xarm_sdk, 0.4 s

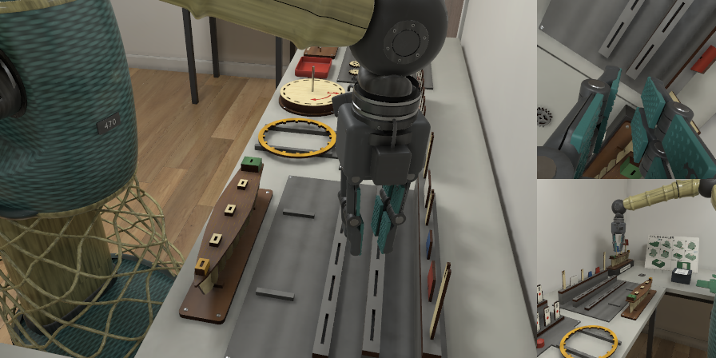R 825 -180 222, -1 0 -100, 81 58 -1, 22. Base. Camera 960 -615 591, -43 71 -56, 86 52 -1
arm.set_servo_cartesian([825.3, -179.9, 222.5, -179.6, -0.5, 125.6])
arm.set_gripper_position(169)
base.move(0.0, 0.0, 0.0)

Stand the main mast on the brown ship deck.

arm.set_servo_cartesian([913.1, -169.7, 218.5, -180.3, 0.0, 108.4])
base.move(0.1, 0.0, 0.0)
